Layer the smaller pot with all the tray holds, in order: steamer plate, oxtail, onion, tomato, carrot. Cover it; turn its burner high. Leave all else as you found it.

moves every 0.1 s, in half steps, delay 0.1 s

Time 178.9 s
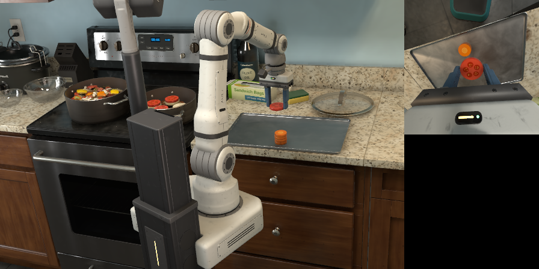C525 R547699714501600500416501554055e499605642

R408488561
R406494562
R407496563
R406500562
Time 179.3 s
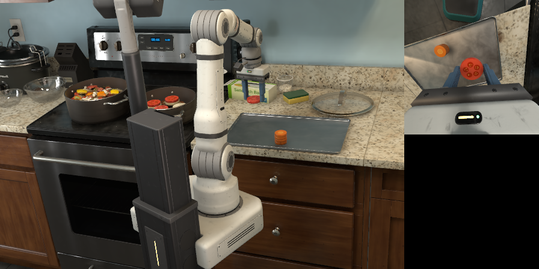C525 R527696727501600500416501554055e497606646

R406500562
R406502562
R407502563
R407504563500500500500
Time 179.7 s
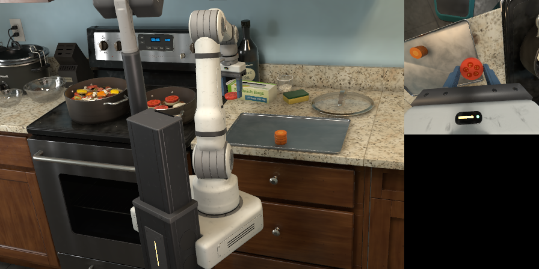C525 R510696738500600500416500554055e495607652

R407504563
R406506562
R406506562
R406508562501500502500
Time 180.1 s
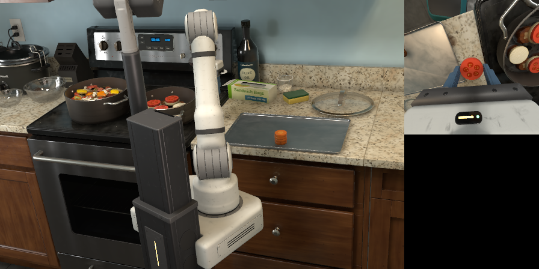C525 R490696751501600500416501554055e490610663

R408508561
R408512561
R412516558
R431524545
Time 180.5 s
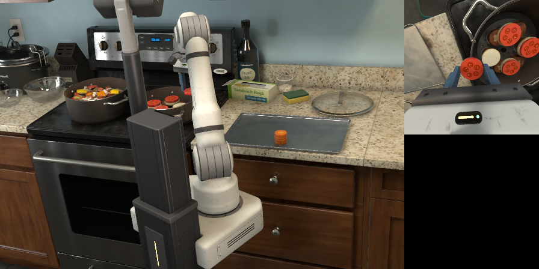C525 R470698764500600500416500554055e483616676

R454526531
R477516516
hold
hold
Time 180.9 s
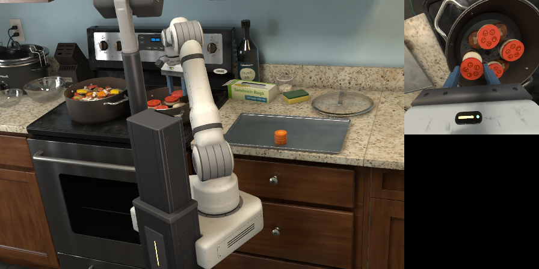C525 R459702772500600500416500554054e478622684

hold
hold
R502516499
R502534499
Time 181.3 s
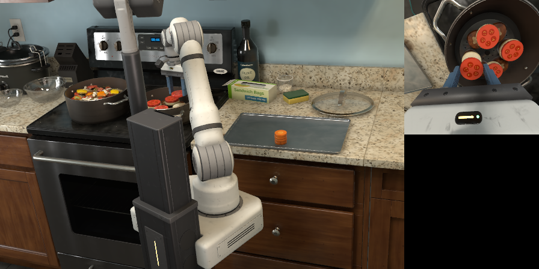C525 R459703772500600500416500554054e478622684

R499544498
R500544500
R499534498
R500526500500500500510
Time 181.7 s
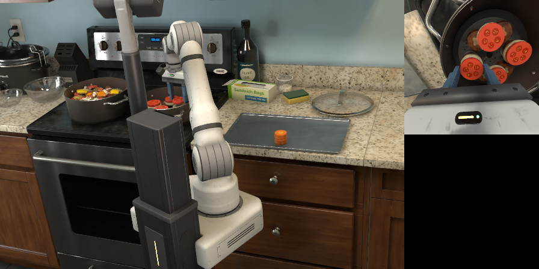C525 R459711771500600500416500554054e478623686

R500514500
hold
hold
hold
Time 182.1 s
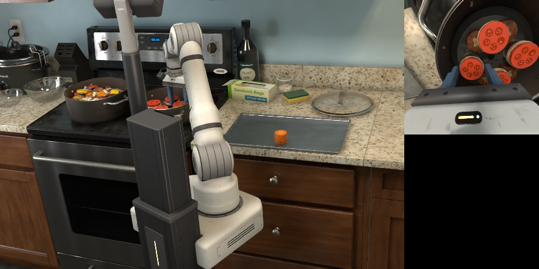C525 R459714771500600500416500554065e478624686

hold
R502470499
R507442494
R533434475
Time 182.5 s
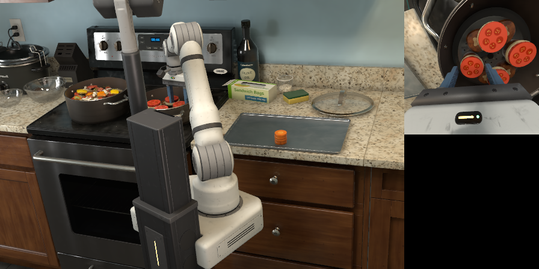C525 R460708771500600500416500554064e478622684

R562446453
R581462440
R587476436500500500497
R589486436
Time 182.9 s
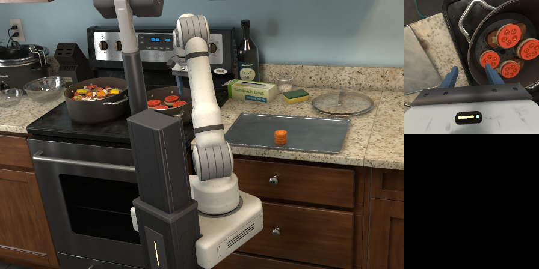C525 R475700760499600500416499554064e486614671

R590490433
R590492431
R590496433
R590498433
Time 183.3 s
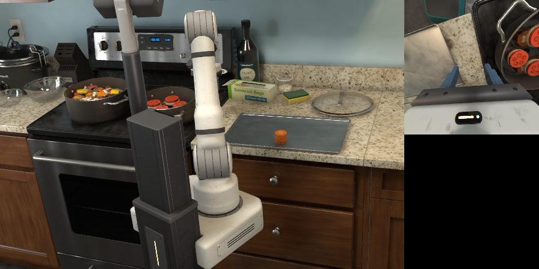C525 R495698745499600500416499554061e492608658

R590498433498500499497
R590498433
R591500435
R591502435
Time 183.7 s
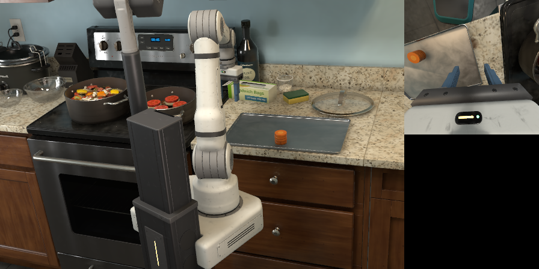C525 R511698733500600500416500554058e494606649

R590504433500500500500
R590508433
R589512436499500498497
R589518436
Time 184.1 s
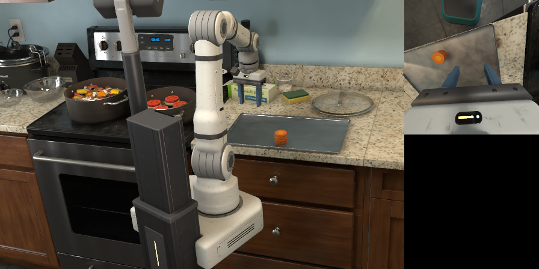C525 R530700718499600500416499554055e496605641

R587526436
R582542441
R571556448
R547560467
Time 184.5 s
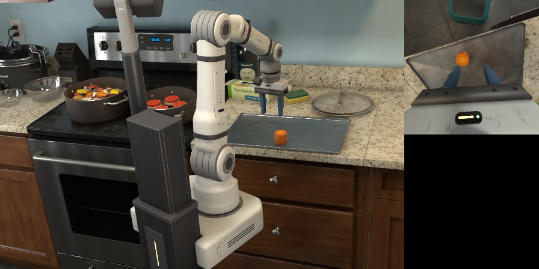C525 R548707705500600500416500554055e499605639

R523554484
R507534496
hold
hold
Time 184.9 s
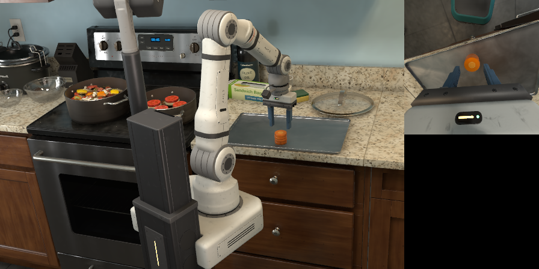C525 R553716702500600500416500554055e503606643

hold
hold
R501516502
R501532504502500501500
R501538504
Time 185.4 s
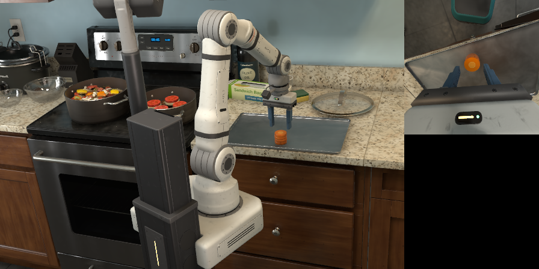C525 R553717702500600500416501554055e504606644

R500532500
R498518499
R500506500
hold
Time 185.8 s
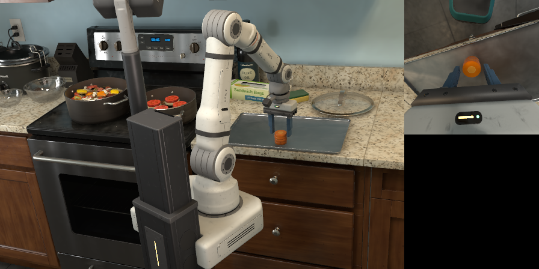C525 R553724703499600500416499554055e507607647

R500500500500500500485
hold
hold
hold
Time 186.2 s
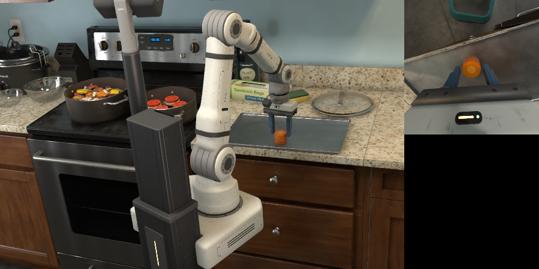C525 R553724703500600501416499554049e507607647

hold
hold
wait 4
R498470501
R493438504
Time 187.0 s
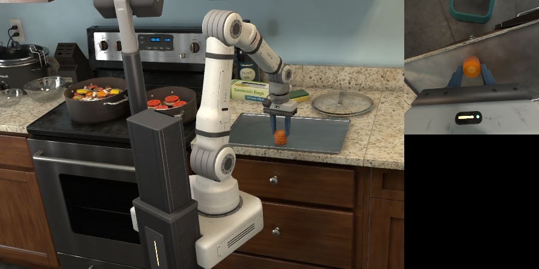C525 R553724703500600501416499554042e507607647

R475418517
R454418531
R434430546
R419446552
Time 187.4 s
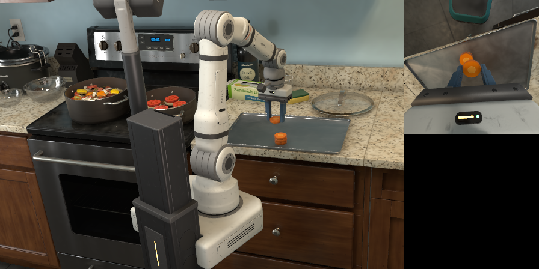C525 R548709706500600501416500554042e500605640

R412460558
R408470561
R406480562500498500500
R405486562
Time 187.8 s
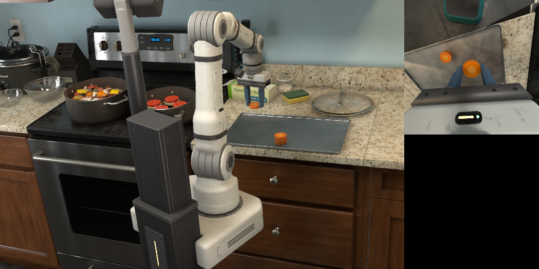C525 R529699718500600500416500554042e496605639

R405490564
R405494564
R405498564
R403500564
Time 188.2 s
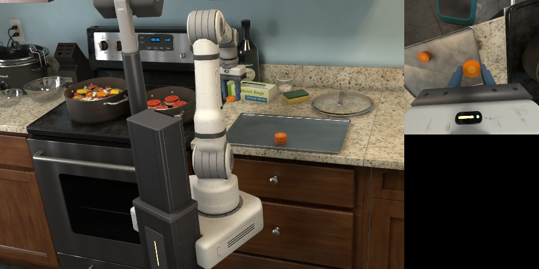C525 R509696731501600500415500553042e494605646

R403502563
R403502563
R405502564
R405504564
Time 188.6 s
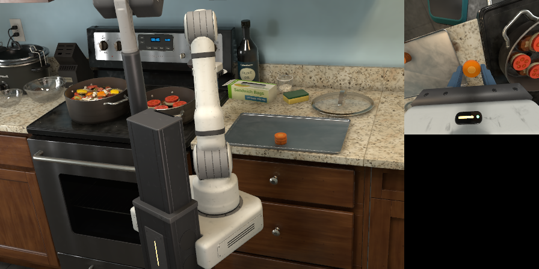C525 R486696746500600500415500553042e489609660

R405504564
R403504564
R403504564
R405506562
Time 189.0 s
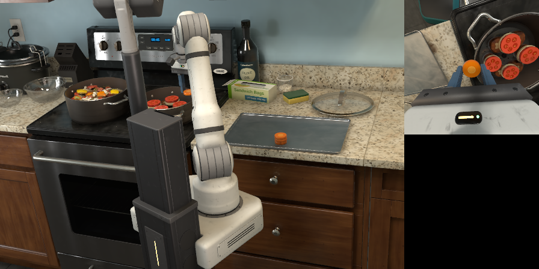C525 R466696760500600500415500553042e481615673

R405508562
R405510564
R405512564500498500500
R410516559
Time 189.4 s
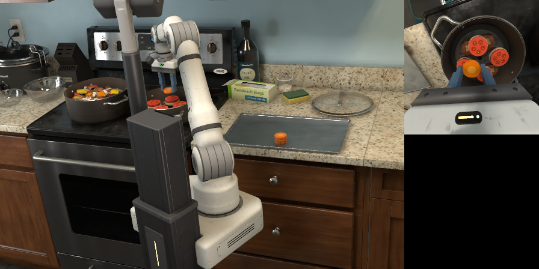C525 R446698773500600500415500553042e471626688

R429522545
R452526531
R477516516
hold
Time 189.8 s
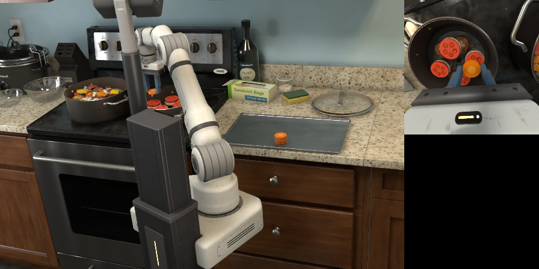C525 R432702782500600500415500552042e464635696

R500498500
hold
R500504500
R500522500
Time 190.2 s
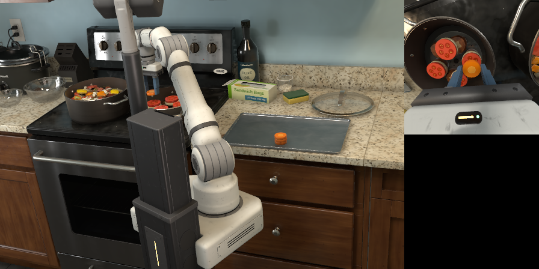C525 R432703782500600500415500552042e464635696

R502540499
R500544500
R500536500500500500509
R499520498
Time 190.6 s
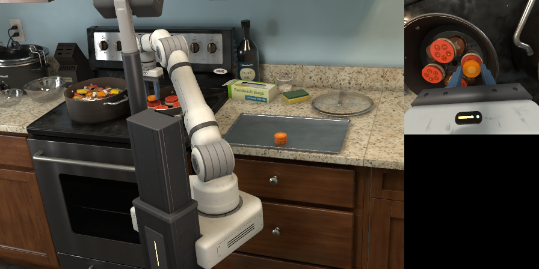C525 R432710782500600500415500552042e464636697

R500506500
hold
hold
hold
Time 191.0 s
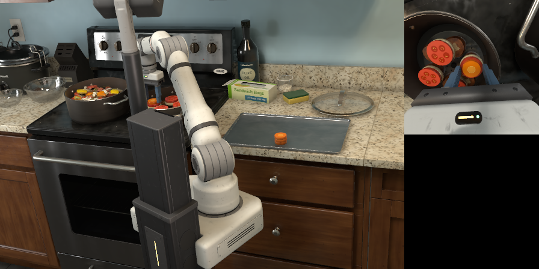C525 R432712782500600500415500552051e464637697

R509474496
R521448486
R549444467
R574458450
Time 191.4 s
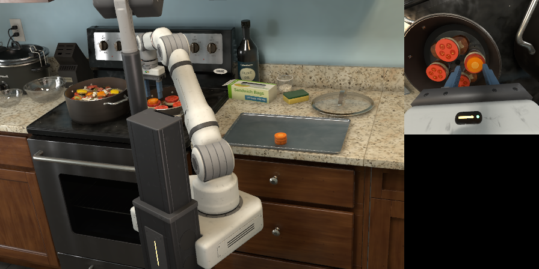C525 R437704779500600500415500552051e467631692

R590472441
R594480438
R594488438500502500500
R595490436
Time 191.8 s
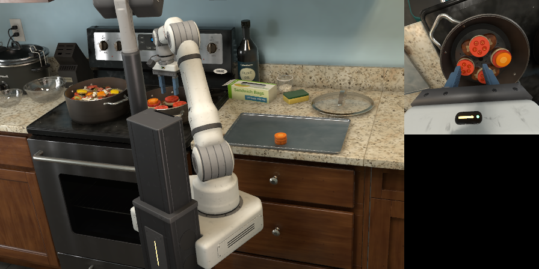C525 R454700768500600501415499552051e475621682

R595492436
R595494438
R594496438
R595498438498500499503
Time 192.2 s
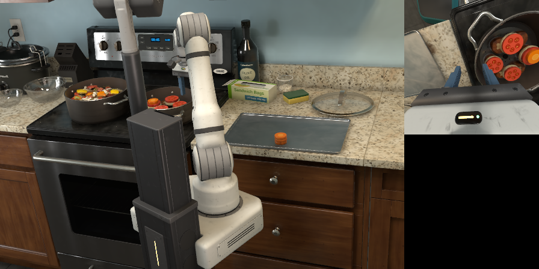C525 R477699753499600501415499553051e486611665

R595498438
R595498438
R594498438500500500500
R594500438
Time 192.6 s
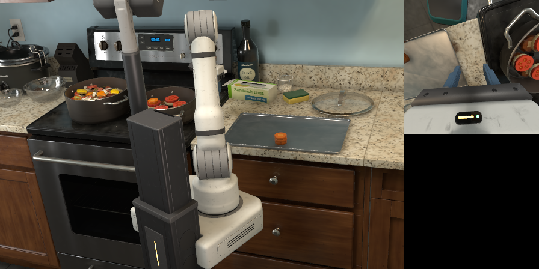C525 R494698741500600500415499553054e491608656

R595502438
R595502438
R595504438
R596508440
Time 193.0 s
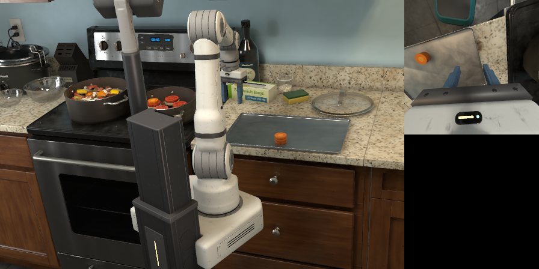C525 R517699726499600501415499553054e495605643

R596512440499502498500
R594516440
R592522441
R593530443
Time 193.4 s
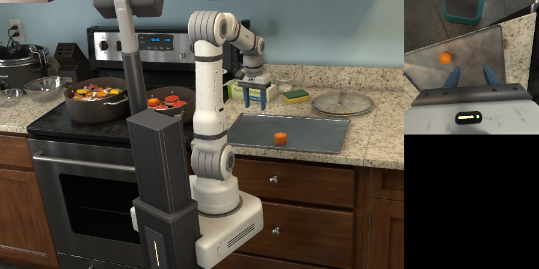C525 R534702714499600501416499554054e496605639

R585548445
R574560452
R548564471
R524556488
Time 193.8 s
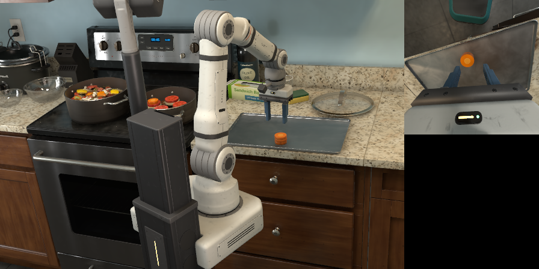C525 R552714703499600501416499554054e503606642

R507534496
hold
hold
hold
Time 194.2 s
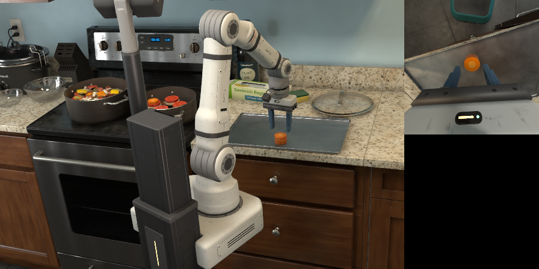C525 R553719702500600500416500554054e504606644

hold
R500516500
R498532501
R498536501
R498530501
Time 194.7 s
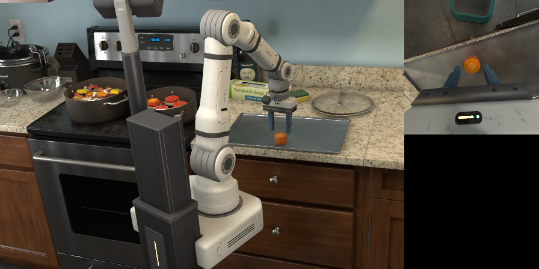C525 R553723703500600500416500554054e506607647

R499518498
hold
hold
R500498500500500500486
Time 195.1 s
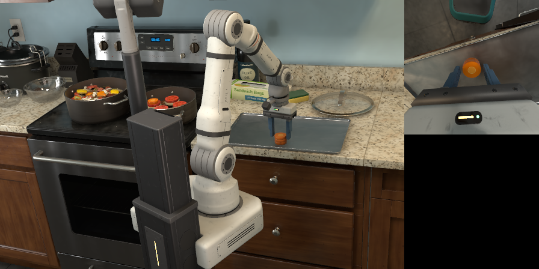C525 R552726702500600500416500554054e507607648

hold
R501500502
hold
hold
hold
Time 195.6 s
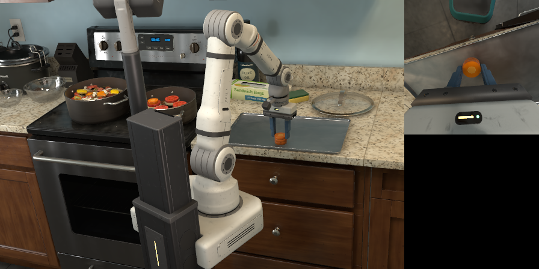C525 R552726703500600500416500554042e508607648

hold
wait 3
R498472501
R494440502
R478416510
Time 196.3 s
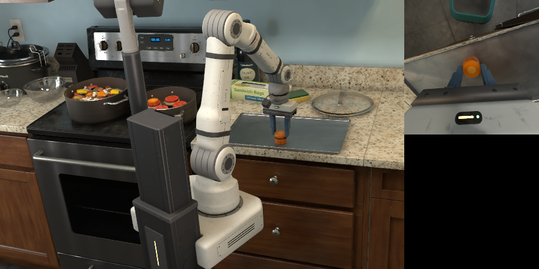C525 R552722703500600500416500554041e507607647

R460410523
R441420534
R424436542
R413454547
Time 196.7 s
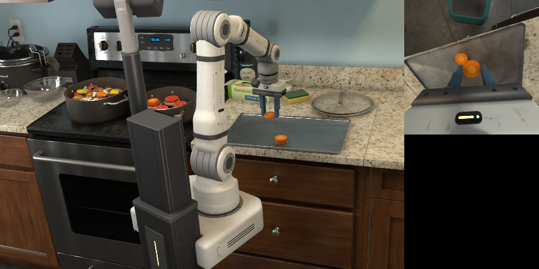C525 R540703709501600500416500554041e497604638

R408466551
R406476553
R404482554
R403488556
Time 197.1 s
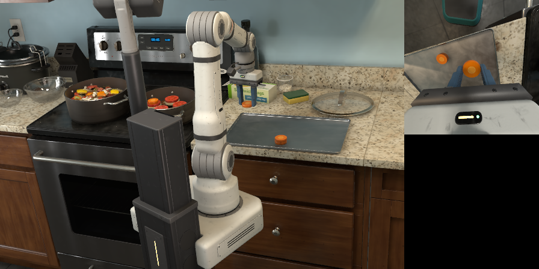C525 R520697720501600500416501554041e494604638

R401494555
R401498555
R401500555
R401502555
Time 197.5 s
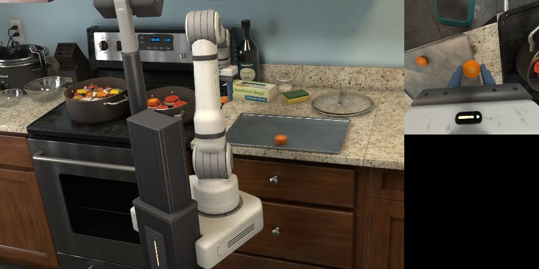C525 R502696730501600500416500554041e493605643

R401502557
R401502557
R401504555
R401506555
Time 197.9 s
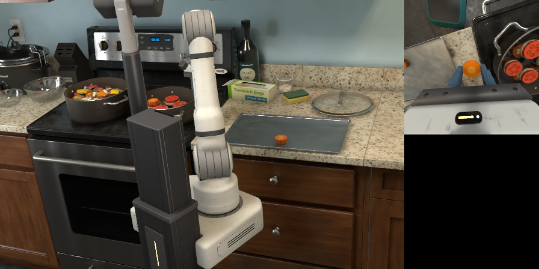C525 R481696742500600500416500554041e489607653

R401506557
R403508556
R403510554
R403514554
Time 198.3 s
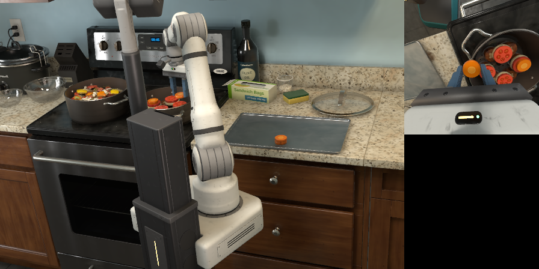C525 R460697754500600500416500554041e482612666

R406518553
R426524542500500500500
R451526527
R476518512
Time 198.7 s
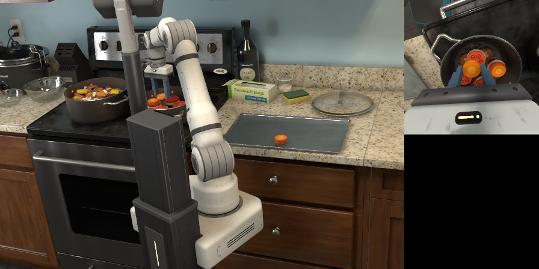C525 R442702764500600500416500554041e472620680

hold
hold
hold
hold
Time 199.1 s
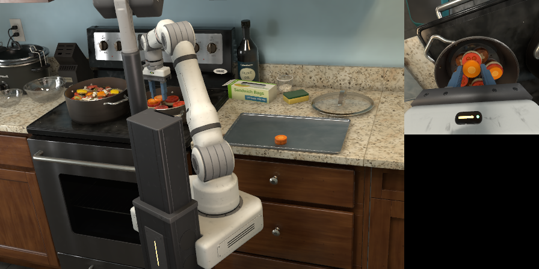C525 R441703764500600500416500554041e471621680

R500522500
R500542500
R500546500
R500534500500500500510
